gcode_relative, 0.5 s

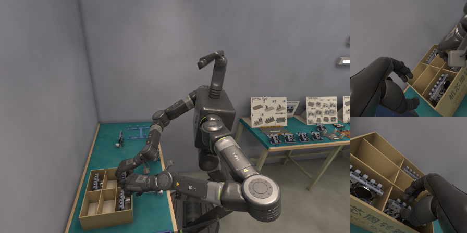R 436 214 890, 21 0 -98, 95 25 21, 17, tips 16 31 125, 24 62 126, 7 62 125, -10 41 58, -22 41 53. L 340 376 1017, 33 -8 -94, -92 21 -34, 42, tips 15 -19 125, 24 -75 125, 6 -75 125, -10 -40 66, -21 -39 59. Base. Camera 179 865 1686, 1 -87 -50, -100 -5 8

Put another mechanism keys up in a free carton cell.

T1 G91 G1 X8.4 Y-25.5 Z96.8 A2.5 B-1.6 C0.3 S15.2
T1 M100 (thumb) -1.0 1.0 0.3
T1 M100 (ring) 0.1 0.1 3.4
T1 M100 (little) -0.1 -0.6 4.0
T2 G91 G1 X17.5 Y-69.8 Z-13.4 A4.6 B-2.1 C-17.2 S42.1
